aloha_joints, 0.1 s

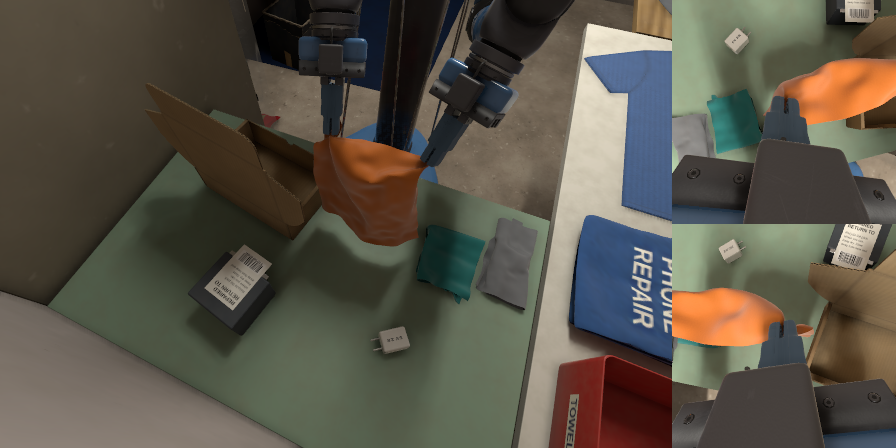R joints -31 26 100 -6 -92 9, 601 74 304, 54 20 -82, 35 -94 0, 2. L joints 10 17 116 16 -101 -22, 594 240 307, 54 -19 -82, -34 -94 0, 2. Torso joints 773. Base. Camera 944 261 702, -41 -23 -88, -44 90 -2
[0.169, 0.296, 2.025, 0.287, -1.763, -0.376, 0.02, -0.548, 0.458, 1.752, -0.107, -1.608, 0.152, 0.02, 0.773, 0.000, 0.000, 0.000]

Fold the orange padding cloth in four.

[0.171, 0.298, 2.021, 0.288, -1.761, -0.377, 0.00, -0.549, 0.460, 1.747, -0.107, -1.606, 0.152, 0.04, 0.773, 0.000, -0.001, 0.000]
